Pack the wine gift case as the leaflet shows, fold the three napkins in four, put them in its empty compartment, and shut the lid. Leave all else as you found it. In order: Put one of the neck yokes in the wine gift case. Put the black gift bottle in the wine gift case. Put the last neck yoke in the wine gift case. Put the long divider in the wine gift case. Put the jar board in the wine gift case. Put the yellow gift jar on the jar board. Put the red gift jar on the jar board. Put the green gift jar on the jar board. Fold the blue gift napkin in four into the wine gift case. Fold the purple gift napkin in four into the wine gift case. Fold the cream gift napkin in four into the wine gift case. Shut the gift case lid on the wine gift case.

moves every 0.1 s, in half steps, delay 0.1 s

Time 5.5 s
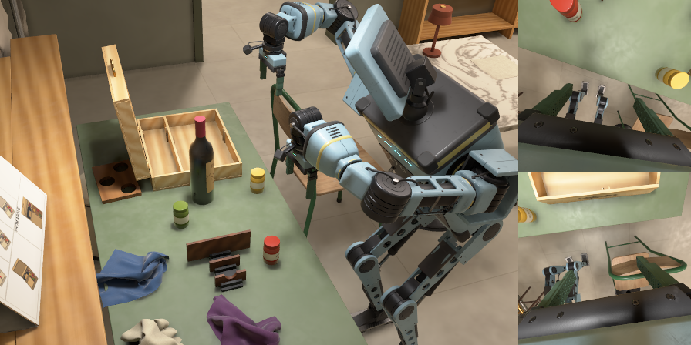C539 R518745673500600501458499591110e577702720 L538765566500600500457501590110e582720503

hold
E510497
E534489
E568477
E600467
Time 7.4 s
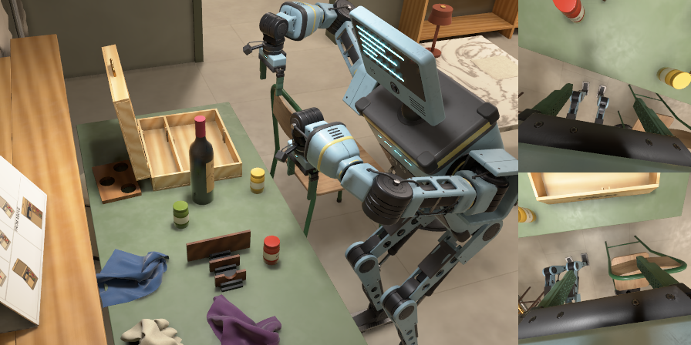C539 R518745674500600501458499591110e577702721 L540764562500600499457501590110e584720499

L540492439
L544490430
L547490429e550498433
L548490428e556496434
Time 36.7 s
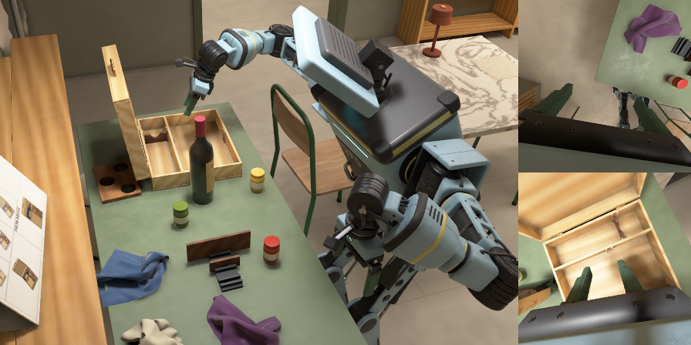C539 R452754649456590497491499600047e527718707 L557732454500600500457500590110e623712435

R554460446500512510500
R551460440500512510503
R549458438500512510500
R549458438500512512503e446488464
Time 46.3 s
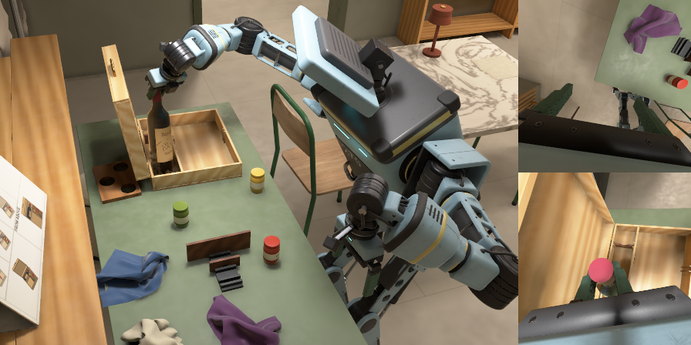C539 R425734638456583536576513563029e497701678 L557733454500600500457500590110e624711435

R484518550490508502500e516516528
R486522548490508500500e514516524
R486526548490510500500e514514522
R484530548490510500500
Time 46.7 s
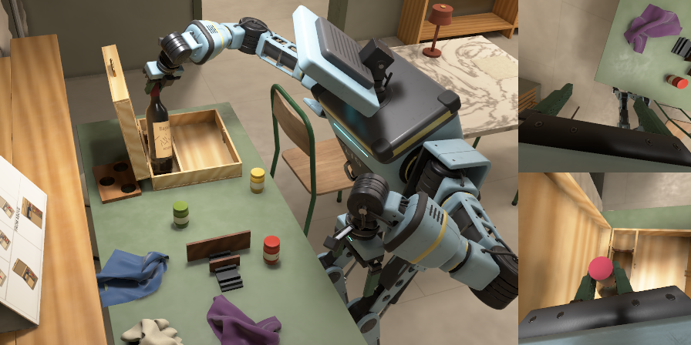C539 R422737648458585531579518558029e501704684 L557733454500600500457500590110e624712435

R484532544490508498500
R486536542492508496500
R488536536492508496500
R490536530492508496500
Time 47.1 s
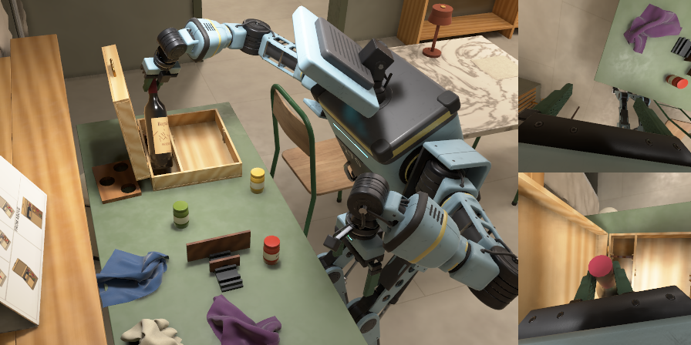C539 R418742659460588526582521552029e503707687 L557732454500600500457500590110e624712435

R492532522496506498500
R496528514498504498500
R498520502
R500514496500502498500
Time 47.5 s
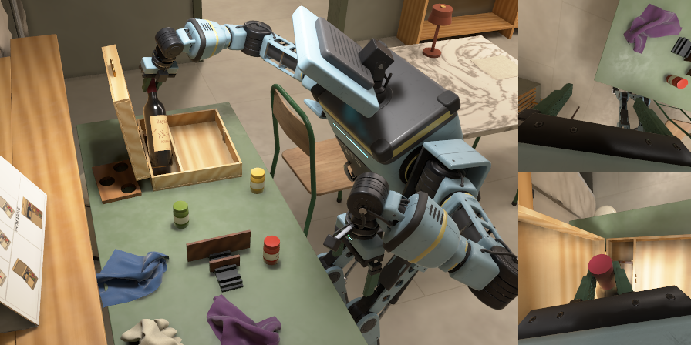C539 R417746664462589524584523549029e504709688 L557732454500600500457500590110e624712435

R502512492
hold
R500510492
R498506500506500500500
R494502510510500502500
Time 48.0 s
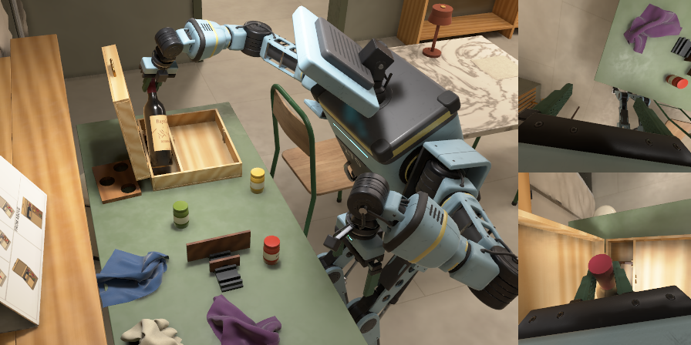C539 R417746665462589525585522548029e504709688 L557732454500600500457500590110e624712435

R494508520504500502500
R494514528498502498500
R494520532494504496500
R492524530494504494500
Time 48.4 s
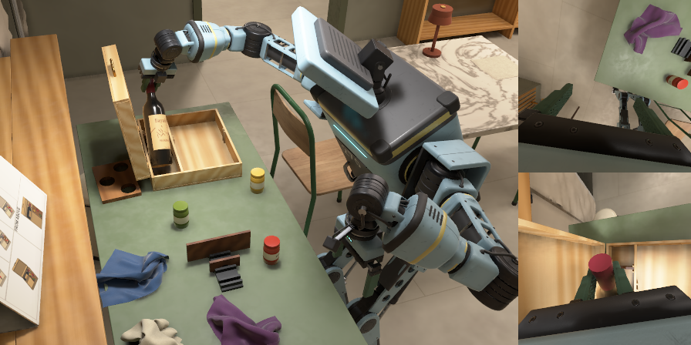C539 R415749669462589525585523547029e504711689 L557732454500600500457500590110e624712435

R492526530492504494500
R494528526492504494500
R494526524494504496500
R496524518496502496500e496498496
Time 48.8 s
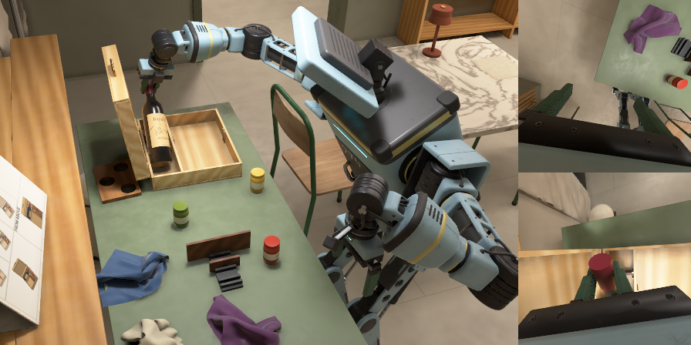C539 R413755676466592520588523542029e504712689 L557732454500600500457500590110e624712435

R498522510496502496500
R500522502496502496500
R502524496496502496500
R504522492496500496500
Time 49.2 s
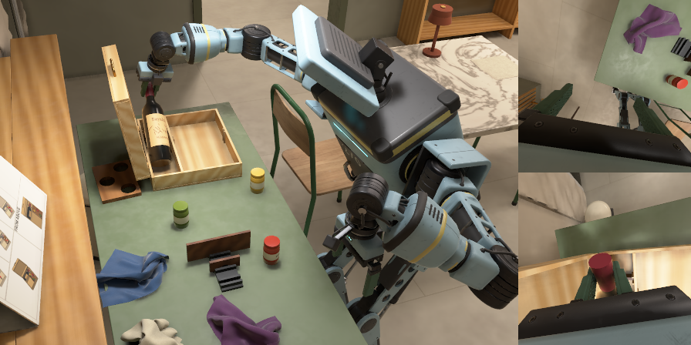C539 R412761678469593517589522539028e504713689 L557733454500600500457500590110e624711435

R506522486494500496500
R506522484
R506520482496500498500
R506522480496500498500
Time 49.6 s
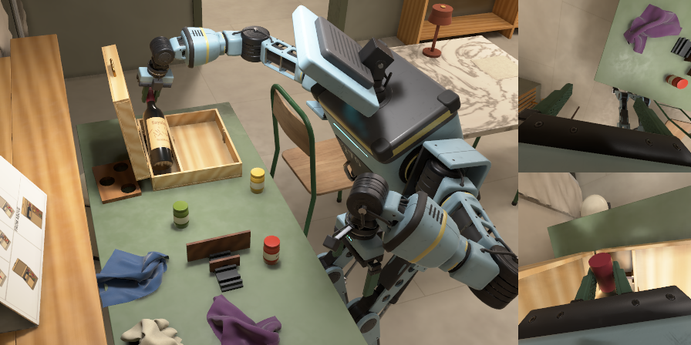C539 R413766676471595514590522537028e503714689 L557732454500600500457500590110e624711435

R506524478498500498500
R506524478498500498500
R508526476496500498500
R508528478496500498500
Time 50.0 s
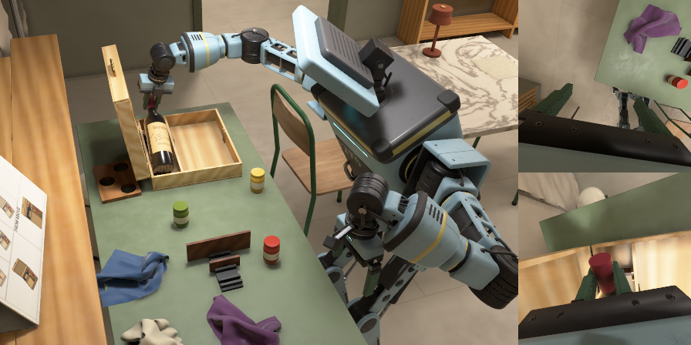C539 R414771672473596510591522535027e503716689 L557732454500600500457500590110e624711435

R506528482498500498500
R504528484498500498500
R502528490498500498500
R502526494498500498500
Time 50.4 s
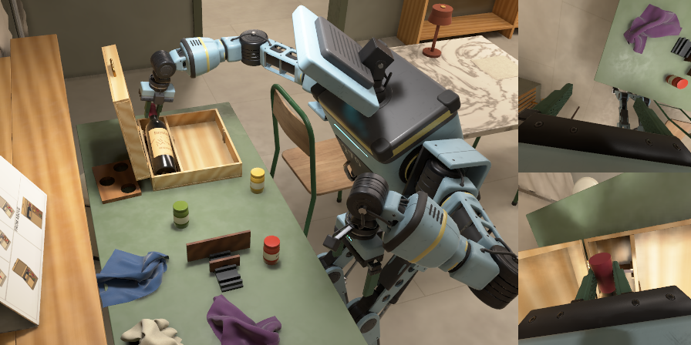C539 R415778669474596506592522533027e503718688 L557732454500600500457500590110e624711435

R502516496
hold
hold
hold
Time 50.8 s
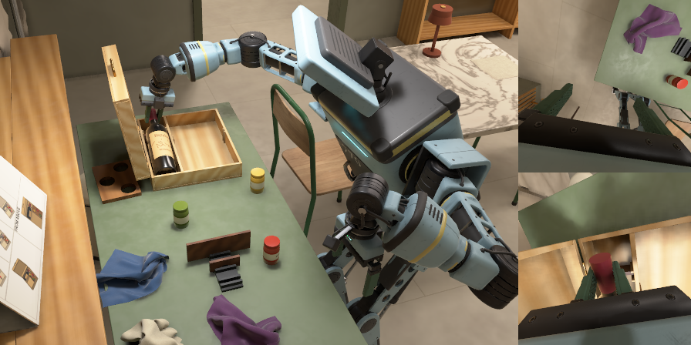C539 R415781669475597505592522532028e502718688 L557732454500600500457500590110e624711435

R502500496500498500500
R502506494498498500500
R502510492496500498500
R502512492494500496500
R502512492492500498500
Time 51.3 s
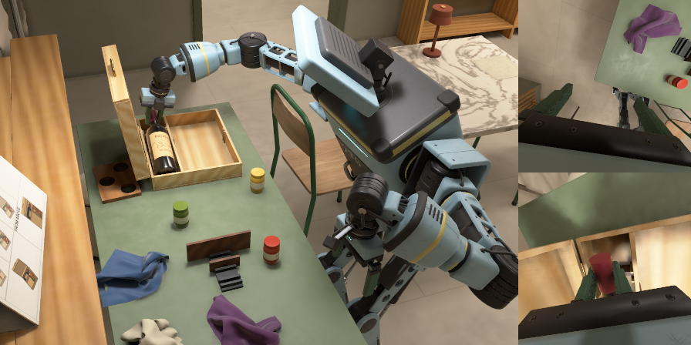C539 R415783669477597501593522531028e502719687 L557732454500600500457500590110e624711435

R502512494492502498500
R502514494494502498500
R502516494496502498500
R502516496500502498500e494498494
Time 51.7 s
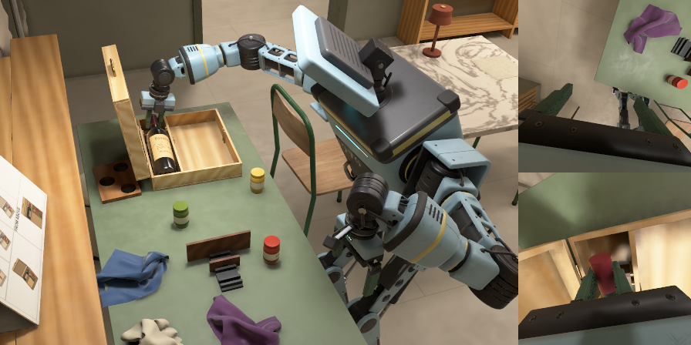C539 R416787668479598496593521530028e501721687 L557732454500600500457500590110e624711435

R502516496504502500500
R500512496506500500500
R502512498506500500500
R502508498
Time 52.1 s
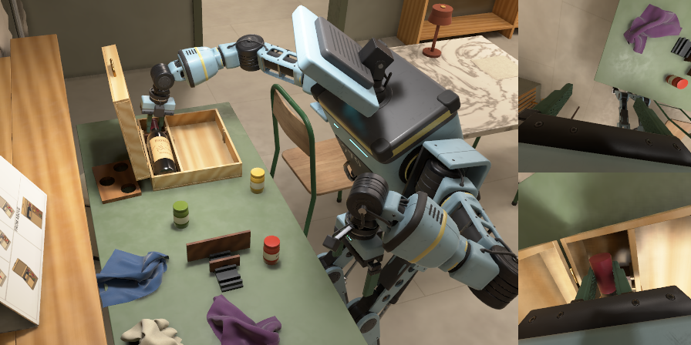C539 R416791667480598497594520528028e501721686 L557732454500600500457500590110e624711435

R502506498
R502502498504498500500
hold
hold
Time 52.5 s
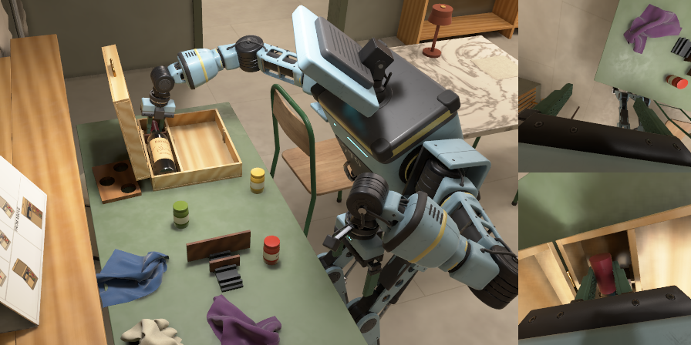C539 R416792667480598498594520528028e500721686 L557732454500600500457500590110e624711435

R500500498
R500504498
R502504498
R502504498
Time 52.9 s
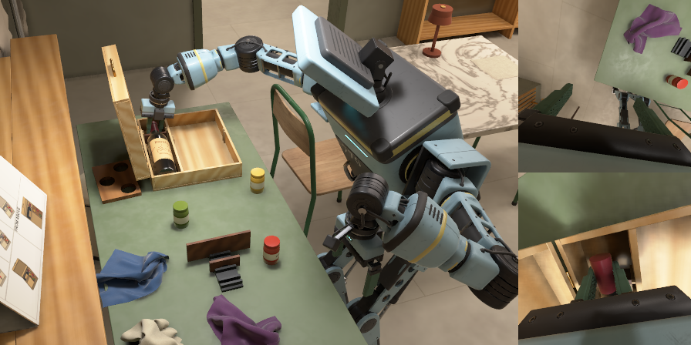C539 R416793667480598498594520528028e500722685 L557732454500600500457500590110e624711435

hold
hold
hold
R502502500504496500510
hold
